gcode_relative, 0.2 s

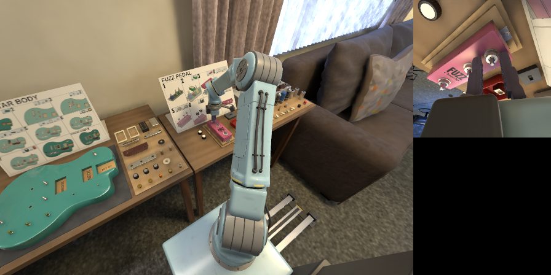R 550 -250 868, -1 1 -100, 91 -41 -1, 23. Camera 7 142 1448, 58 -37 -73, -54 -84 0

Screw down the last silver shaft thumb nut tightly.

G91 G1 X-0.1 Y-4.3 Z0.0 A0.3 B-0.2 C22.9 S23.4
